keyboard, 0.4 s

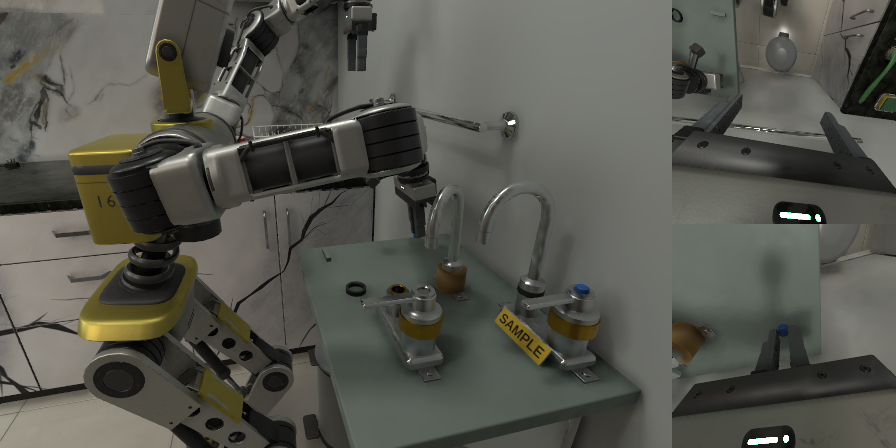R 181 331 749, 17 98 4, -23 0 97, 14. L 50 -8 985, 0 100 0, -15 0 99, 110. Base. Camera 379, 0 39 92, 100 1 0

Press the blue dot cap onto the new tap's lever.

R> a44 r51 s80 x14
